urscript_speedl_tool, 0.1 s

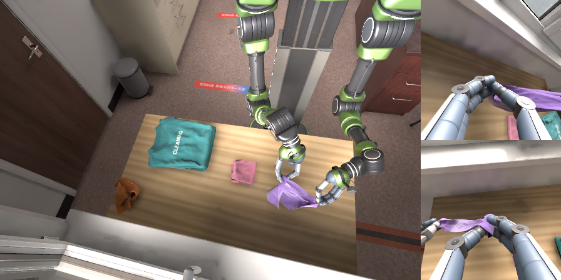R 174 906 274, -22 78 -58, -96 -7 27, 0, tips 0 -6 146, 12 1 148, -12 2 147. L 320 990 205, -53 61 -59, -84 -49 24, 0, tips 0 5 146, 12 -1 147, -12 -2 148. Base. Camera 2022, -10 89 44, 99 11 0

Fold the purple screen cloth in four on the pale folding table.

speedl(in_tool([-0.049, 0.005, 0.002, -0.01, 0.07, -0.44]), a=5) # right
rq_move(255) # right
set_thumb([0.000, 0.000, 0.000]) # right
set_index([0.000, 0.000, 0.000]) # right
set_middle([0.000, 0.000, 0.000]) # right
speedl(in_tool([-0.013, -0.006, -0.069, 0.23, -0.24, -0.38]), a=5) # left
rq_move(254) # left
set_thumb([0.000, 0.000, 0.000]) # left
set_index([0.000, 0.000, 0.000]) # left
set_middle([0.000, 0.000, 0.000]) # left
set_base([0.000, 0.000, 0.00])
